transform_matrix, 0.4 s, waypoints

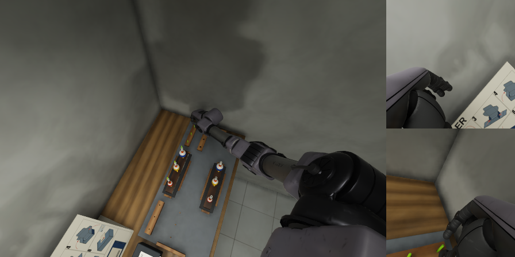R 508 -507 83, 8 10 -99, 89 -45 2, 8, tips 15 31 125, 22 62 126, 5 44 74, -11 40 66, -27 38 59. L 450 340 396, 0 0 -100, -100 0 0, 96, tips 15 12 123, 26 -105 124, 5 -106 125, -16 -106 122, -40 -102 103. Base. Head -54 60. Camera 199 -54 987, 29 -40 -87, -81 -58 0
right matrix: 0.442 0.894 0.077 0.508 0.888 -0.448 0.105 -0.507 0.128 0.022 -0.991 0.083; gripper: 0.008; thumb: 0.015 0.031 0.125; index: 0.022 0.062 0.126; middle: 0.005 0.044 0.074; ring: -0.011 0.040 0.066; little: -0.027 0.038 0.059
left matrix: 0.000 -1.000 0.001 0.450 -1.000 0.000 0.001 0.340 -0.001 -0.001 -1.000 0.396; gripper: 0.096; thumb: 0.015 0.012 0.123; index: 0.026 -0.105 0.124; middle: 0.005 -0.106 0.125; ring: -0.016 -0.106 0.122; little: -0.040 -0.102 0.103
base: 0.000 0.000 0.000
head: -0.948 1.052

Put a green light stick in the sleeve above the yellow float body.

right matrix: 0.448 0.890 0.082 0.513 0.885 -0.455 0.098 -0.511 0.124 0.028 -0.992 0.073; gripper: 0.007; thumb: 0.015 0.030 0.125; index: 0.022 0.063 0.126; little: -0.027 0.037 0.059
left matrix: 0.000 -1.000 0.000 0.450 -1.000 0.000 0.000 0.340 0.000 0.000 -1.000 0.396
